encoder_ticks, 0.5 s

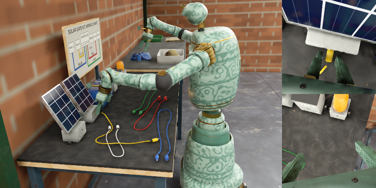R joints 97 71 -63 107 128 -109 43, 512 -358 1080, 35 18 -92, 47 -88 0, 110. L joints 79 52 -67 73 95 -86 43, 641 411 890, 35 0 -94, 0 -100 0, 28. Torso joints 272. Base. Camera 185 1604 1465, 17 -92 -36, -99 -17 -4
3149,2861,1331,3262,3504,803,2537,110,2945,2643,1288,2876,3126,1071,2542,28,272,0,0,2048

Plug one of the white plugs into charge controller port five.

3149,2861,1331,3262,3504,803,2537,110,2933,2802,1349,3002,3296,1011,2281,28,272,0,0,2048
